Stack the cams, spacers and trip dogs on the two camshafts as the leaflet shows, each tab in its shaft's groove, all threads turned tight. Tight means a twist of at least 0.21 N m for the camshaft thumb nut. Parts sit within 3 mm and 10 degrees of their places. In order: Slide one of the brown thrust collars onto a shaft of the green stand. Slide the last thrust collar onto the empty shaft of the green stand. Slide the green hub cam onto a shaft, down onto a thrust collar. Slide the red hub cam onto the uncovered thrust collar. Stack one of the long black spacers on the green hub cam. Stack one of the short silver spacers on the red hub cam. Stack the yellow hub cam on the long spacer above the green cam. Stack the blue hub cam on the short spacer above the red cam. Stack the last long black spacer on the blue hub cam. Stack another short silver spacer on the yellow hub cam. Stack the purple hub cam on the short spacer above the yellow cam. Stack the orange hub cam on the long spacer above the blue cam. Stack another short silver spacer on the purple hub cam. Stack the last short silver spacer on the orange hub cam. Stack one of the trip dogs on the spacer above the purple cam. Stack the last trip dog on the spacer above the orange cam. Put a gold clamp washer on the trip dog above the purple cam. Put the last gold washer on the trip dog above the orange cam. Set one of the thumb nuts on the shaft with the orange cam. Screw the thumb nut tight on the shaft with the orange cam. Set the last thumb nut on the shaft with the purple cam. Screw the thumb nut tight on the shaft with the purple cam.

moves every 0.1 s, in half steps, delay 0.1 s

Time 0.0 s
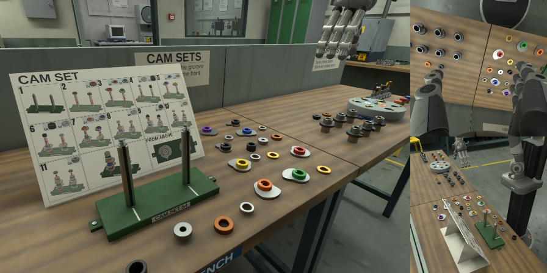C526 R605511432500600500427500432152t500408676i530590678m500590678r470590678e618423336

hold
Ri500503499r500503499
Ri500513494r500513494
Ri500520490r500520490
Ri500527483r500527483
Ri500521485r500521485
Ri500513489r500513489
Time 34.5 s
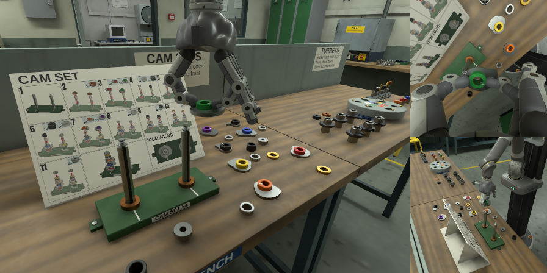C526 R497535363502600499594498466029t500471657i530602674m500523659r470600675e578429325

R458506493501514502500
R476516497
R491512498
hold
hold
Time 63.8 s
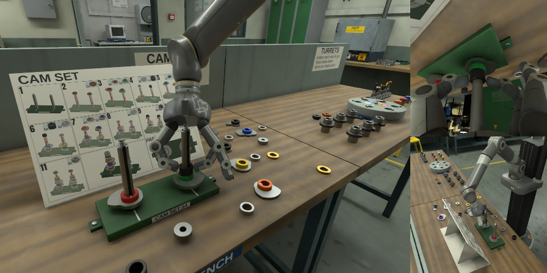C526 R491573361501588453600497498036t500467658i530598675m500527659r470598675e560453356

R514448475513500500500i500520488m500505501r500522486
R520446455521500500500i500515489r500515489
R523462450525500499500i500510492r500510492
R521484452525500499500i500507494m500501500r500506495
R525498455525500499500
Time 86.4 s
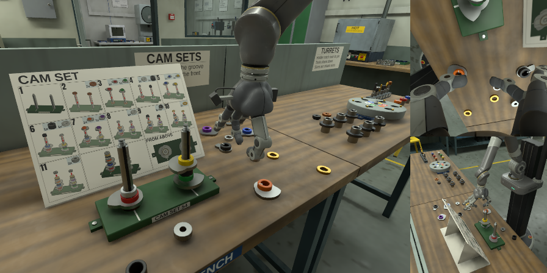C526 R530568381499600502456498590044t500465658i530620661m500533660r470624657e593430347

R530508581500424500500
R520508584500424500500i500503497
R514508585500424500500
R512508586500424500500i500503497e523534564
R513510588502424499500i500507494e525538564
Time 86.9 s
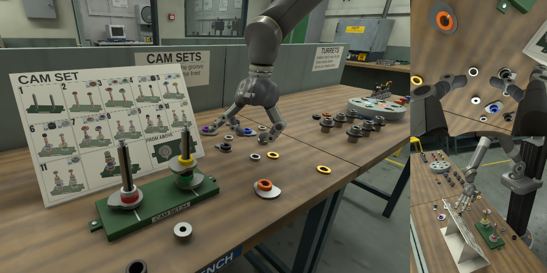C526 R536570404498600500407499537044t500465658i530618663m500533660r470624657e599437363

R514510592502426499500
R515510594500428500500i500507493
R514510598500430500500i500503497
R515512602502432501500i500502498
R514514598502440501500i500503498
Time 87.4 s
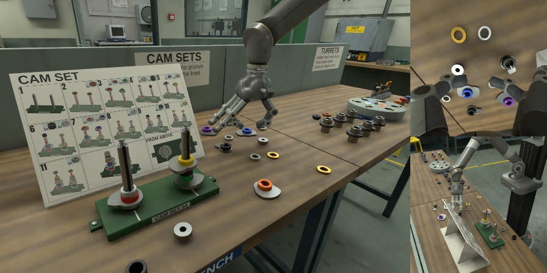C526 R540573430499600499405498468044t500465658i530622659m500533660r470624657e605451380

R514518590502452499500i500504496
R511522568502470499500i500502498
R506524542502484499500
R503514518
hold
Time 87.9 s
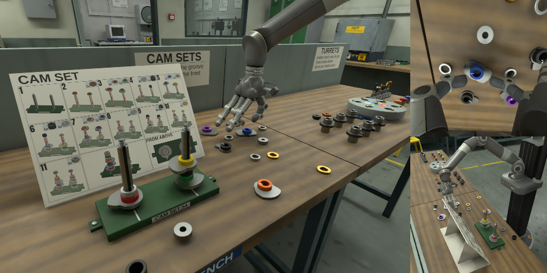C526 R543579449499600498421498439044t500465658i530625656m500533660r470624657e605462389

hold
hold
hold
R498516499
R498532499
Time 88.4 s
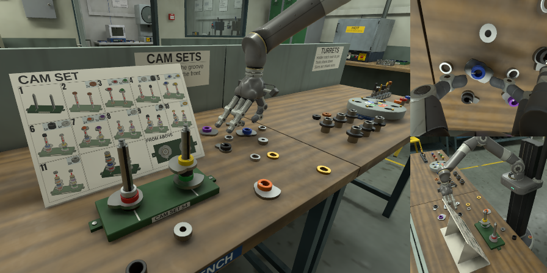C526 R543579449499600499420499439044t500465658i530625657m500533660r470624657e605462389

R498540499
R498536499
R500524500
R500514500
R500508500
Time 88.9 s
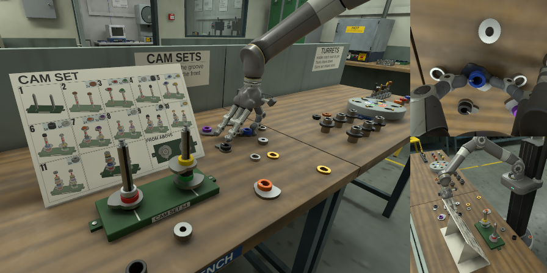C526 R542587449499600499420499439044t500465658i530625657m500533660r470624657e604466392

hold
hold
Rt500506501m500496501
hold
Rm500496501
Rt500499500m500495500
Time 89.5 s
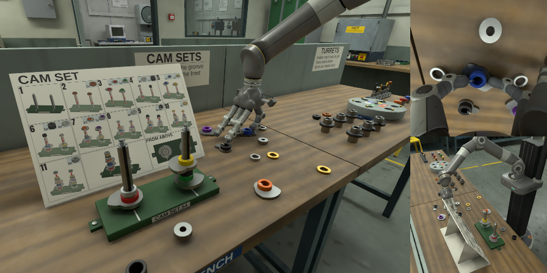C526 R542587449499600500420499440037t500469658i530625657m500529660r470624657e604466392

hold
Rm500496500
Rm500496501
Rm500496501
Rt500503500i500499501m500497499
Rt500509498i500494505m500490495r500497503
Rt500514495i500493506m500482491r500493506
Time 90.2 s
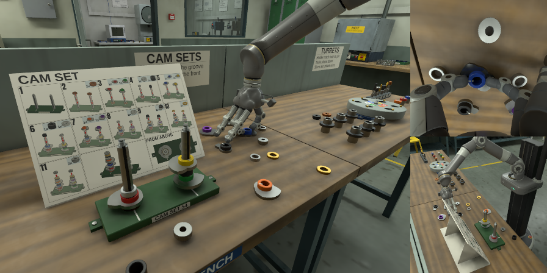C526 R542588449499600500420499439032t500468657i530624657m500524659r470624657e603466392

Rt500514495i500493506m500480490r500491508
Rt500514495i500492506m500479489r500492506
Ri500492506r500491506
Ri500492506m500478490r500494504
Ri500492505
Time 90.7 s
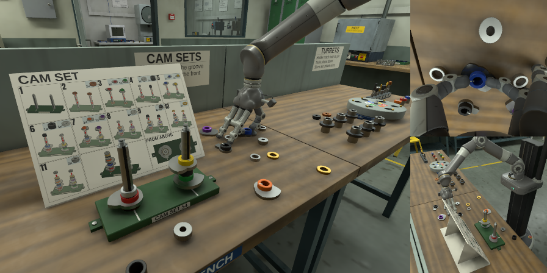C526 R542588449499600500420499439029t500471656i530612668m500523659r470609669e603466392

Ri500492505r500499501
hold
Ri500493504m500478489
R502500499
R501488498
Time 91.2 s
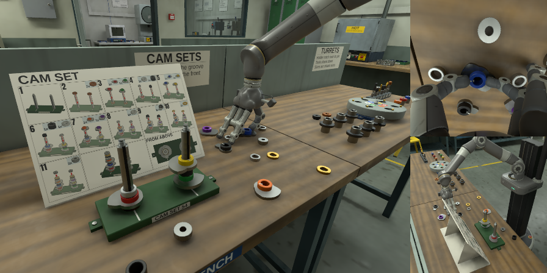C526 R542588448498600499420498439029t500471657i530607671m500523659r470609670e604466392

R499468490500502500500i500493504
R494448479500506500500
R489432464502510499500i500496502e507452467
R483418449500516500500
R482410437500524500500
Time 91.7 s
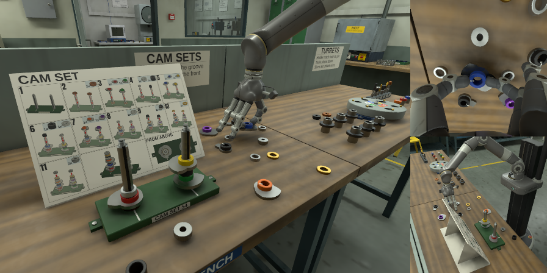C526 R540573441498600499416498446029t500471657i530598675m500523659r470608670e606455384

R477406429499528498500
R477406428498532499500t500514494i500498501
R477408428498534501500
R476410426498536501500
R469414423498538499500
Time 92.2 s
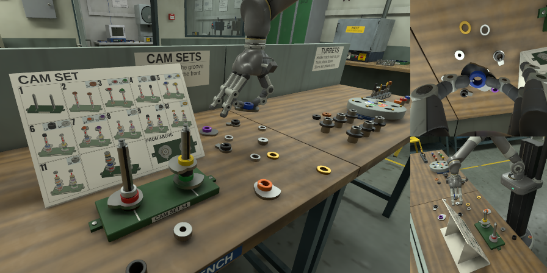C526 R535550423498600500404498471029t500471657i530597676m500523659r470608670e605437364

R461424422498540499500
R449438419499542498500
R438452416500542500500
R428468417498542501500e474492474
R422482418498542501500e468500489
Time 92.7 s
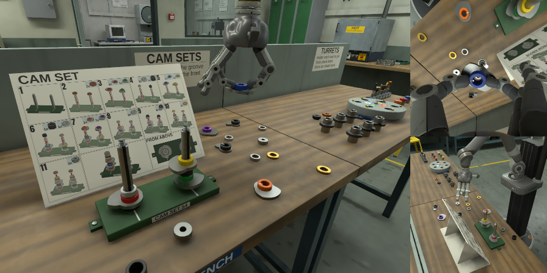C526 R519533398499600501401498515029t500471657i530597676m500523659r470608670e600430350

R419492422498540501500
R417496422498540501500
R417498422500540500500
R416498420500540500500
R416500420501538502500
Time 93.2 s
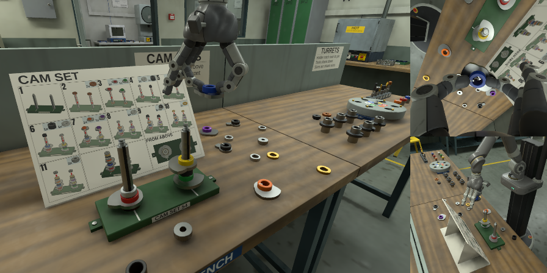C526 R498532378500600501412499548029t500471657i530596676m500523659r470608670e586433347

R414498421501536502500
R414498421499534502500
R414500421501532502500
R419502423500528500500
R427506429501522502500e442534488
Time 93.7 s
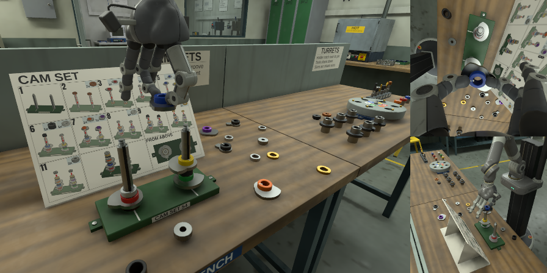C526 R475532356500600501433499575029t500471657i530596676m500523659r470608670e568440343

R440514445501516502500e452532491
R460520462499510502500
R477524478
R491520490501502502500
hold
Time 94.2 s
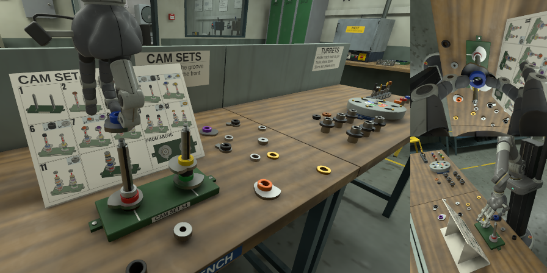C526 R462538344499600501442499582029t500471657i530596676m500523659r470608670e559446341

hold
hold
hold
R500512500495502497500
R500526500490504495500
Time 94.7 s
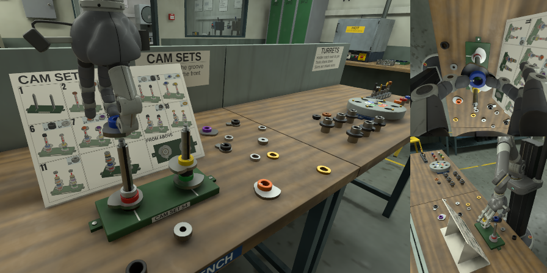C526 R462538344499600501443499582029t500471657i530596676m500523659r470608670e558447342

R501528502493504496500
R500518500
R501514498
R502514499
R501514502
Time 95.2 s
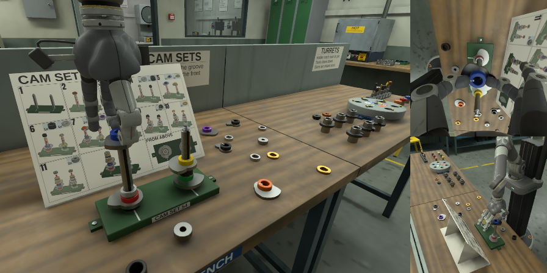C526 R462545344502600497445504583029t500471657i530596676m500523659r470608670e556450344

R501512502
R502514499
R502518499
R500524500502500501500
R500528500
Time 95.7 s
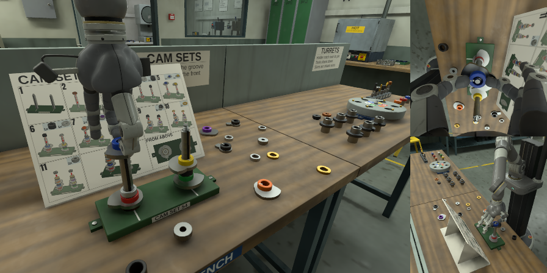C526 R462550344501600497445503583029t500471657i530596676m500523659r470608670e555451344

R500528500502500501500
R502530499503500503500
R502538499505500503500
R502544499505500503500
R500548500
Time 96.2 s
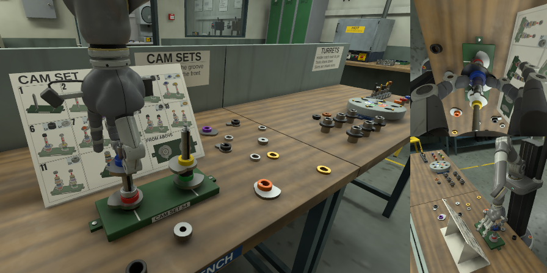C526 R462560344500600501445499583029t500471657i530596676m500523659r470608670e553453344

R500544500
R500532500
R500520500
R502512501
R502510501
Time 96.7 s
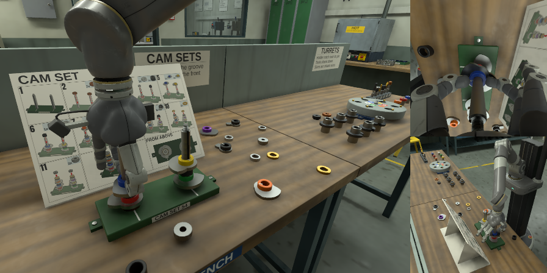C526 R462570344499600501444499583029t500471657i530596676m500523659r470608670e551456345

R500504500
hold
hold
R500502500t500511495m500483492
Rt500504499m500494498
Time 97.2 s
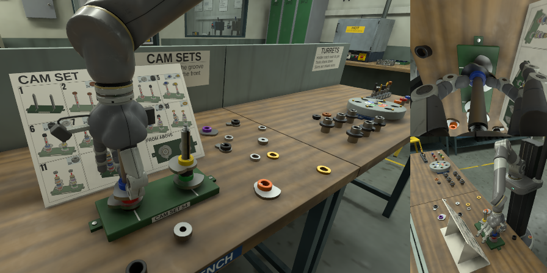C526 R462571344499600501445499583029t500471657i530596676m500523659r470608670e550457345

Rt500499500m500500501
R502500499t500498500m500501500
R502498501t500496500m500502500
Rt500496500m500503499
R500496500t500494500i500514492m500507499r500508494e502502508
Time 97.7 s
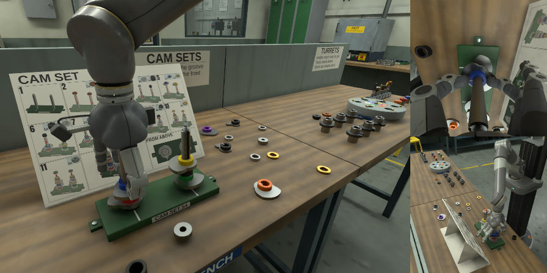C526 R462571344499600501445498583035t500468657i530596676m500526660r470608670e551456345

R499494498t500497501i500517490m500506500r500511492
R493486492t500499501i500516490r500509493
R486480481500496500500i500514490r500505496
R477484465500486500500t500501500i500512491r500505496
R471496452500478500500i500509493
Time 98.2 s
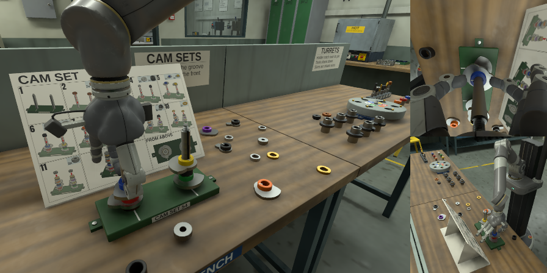C526 R460568341499600501442498582044t500464658i530618663m500532660r470615665e549457344

R475508443500468500500r500505496
R487514435500460500500i500502498r500505495
R513516430500450500500r500505495
R536518431500444500500
R541516442500450500500r500503497
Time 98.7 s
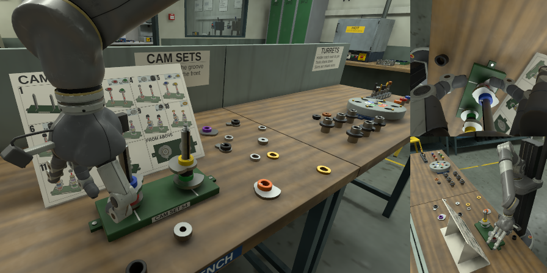C526 R458571324499600501416499554044t500465658i530624657m500532660r470619662e547458339

R542514457500460500500
R548518457498462501500r500503497
R553522453498462501500r500503497e514486506
R547526459500472500500r500503497e507494504
R530528473499486498500
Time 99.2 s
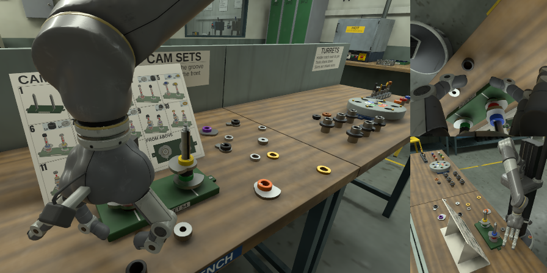C526 R471576310498600500401498517044t500465658i530624657m500532660r470617664e550454339

R515518487r500505496
Rr500506495
Rr500506495
R500500500500500500500r500505496
R500504500r500505496
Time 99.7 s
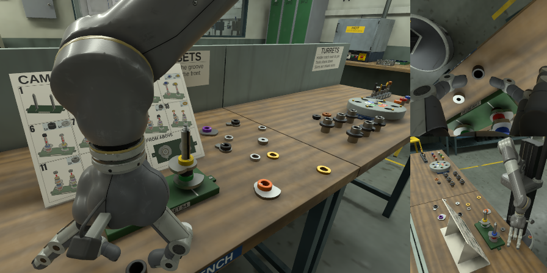C526 R474579308499600500401499513044t500465658i530624657m500532660r470619662e550454339

R500516500r500504496
R500528500
R500534500r500503497
R500532500r500503497
R500522500
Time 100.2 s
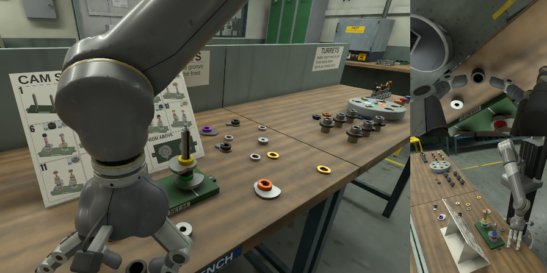C526 R474586308499600500401499513044t500465658i530625657m500532660r470621660e547458339

R501512502
R501504502r500503497
hold
Rr500503497
R500500500r500503497
Rt500506500m500496500r500506495
Rt500507500m500495500
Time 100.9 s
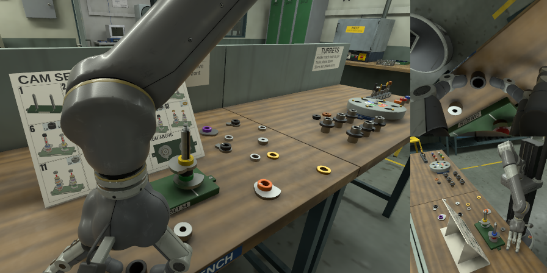C526 R474588308499600500401499513044t500465658i530625657m500532660r470618663e546458339

Rm500495500
Rt500504500m500495500
Rt500503500m500495500
Rm500495500
Rt500503500m500495500
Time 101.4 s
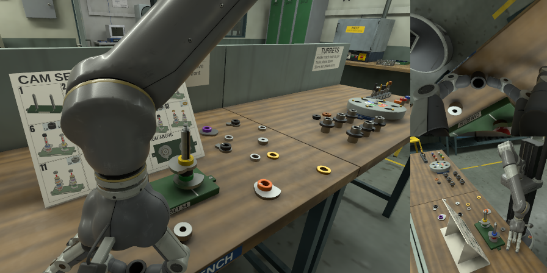C526 R474588308499600500401499513029t500472658i530625657m500525660r470624658e546458339

Rt500499499i500499501m500498499
Rt500501498i500495504m500496497r500497502
Rt500504497i500493506m500493496r500493506
Ri500492506r500490508
Rt500506499i500492506m500492498r500493506
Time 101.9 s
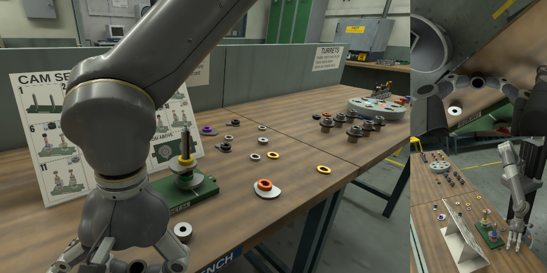C526 R474588308499600500401499513027t500472657i530619662m500522659r470617664e546458339

Rt500505499i500492506r500495504
Rt500505499i500492505r500496503
Rt500505498i500492505m500491496r500496503
R500498500i500492505
R501486504i500492505
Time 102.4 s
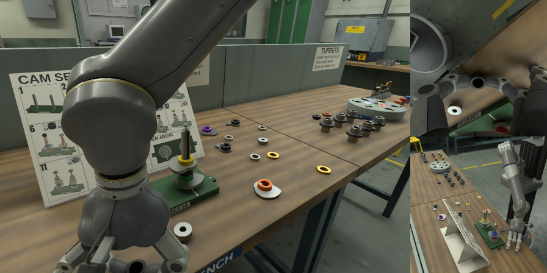C526 R474588308498600500401498513026t500473657i530609668m500522660r470611668e547458339

R498468509i500492505r500497502
R493442521i500492504
R487422535
R483410549i500495502
R480404560i500496502
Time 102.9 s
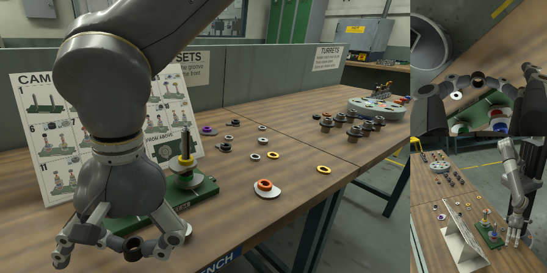C526 R472574314498600500401498513026t500473657i530598675m500522660r470607671e553451341

R480404562e530478518
R479404562
R479406564
R479406562
R478410561
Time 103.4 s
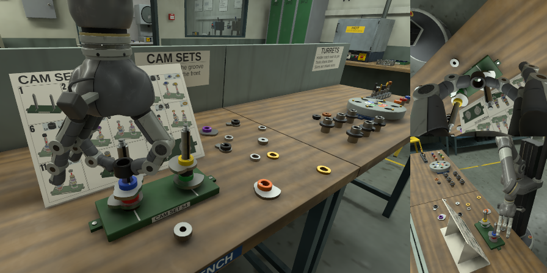C526 R466547331499600500401499513026t500473657i530595676m500522660r470607671e560446344

R481422558
R486448546
R490472530
R494488514
hold
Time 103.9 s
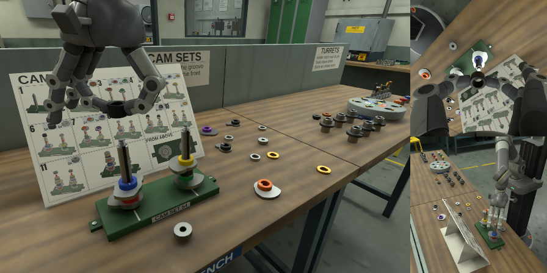C526 R462532343499600500401499513026t500473657i530595677m500522660r470607671e560447345

hold
hold
R501522502499500502500
R501544502497500503500
R500552500497500503500
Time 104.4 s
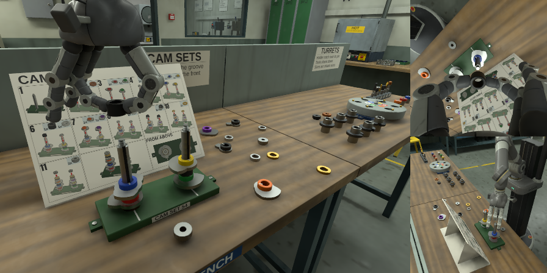C526 R462535343498600499401498513026t500473657i530595677m500522660r470607671e560447346

R499546498e497514518
R502534499
R501524502
R500516500
R499516498
